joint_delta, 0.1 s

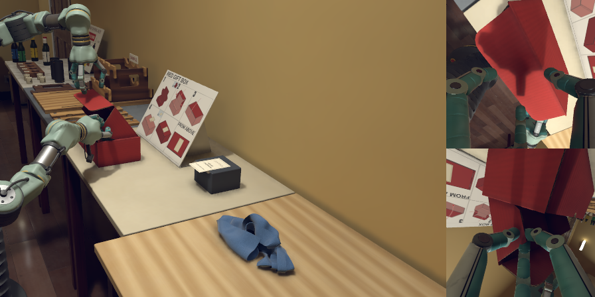R joints 33 45 -34 119 -140 42 104, 571 -126 139, 71 67 -22, -61 74 27, 5, tips 0 -10 146, 7 8 147, -5 10 146. L joints 110 10 -91 70 -117 120 21, 560 24 252, 8 0 -100, 100 1 8, 79, tips 0 47 147, 41 -24 146, -41 -24 147. Torso joints 285. Base. Camera 169 -1548 635, 49 79 -36, 86 -51 5

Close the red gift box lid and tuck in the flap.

R505501492491523494491498t502516492i482489487m505479492 L499499501499500499500501t500500500i500500501m500500500 B500500500
